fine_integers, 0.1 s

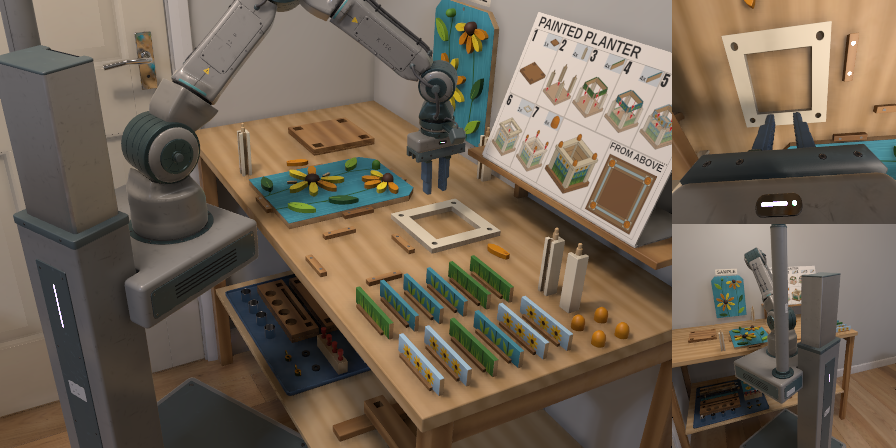R 464 -360 79, 3 -2 -100, -87 50 -3, 26. Base. Camera -777 -992 739, 72 51 -48, 58 -82 -1
46360,-36044,7900,-15623,27072,-469,2579,0,0,0

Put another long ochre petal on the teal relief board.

44664,-41306,7742,-16594,26366,-722,2579,-2,0,5
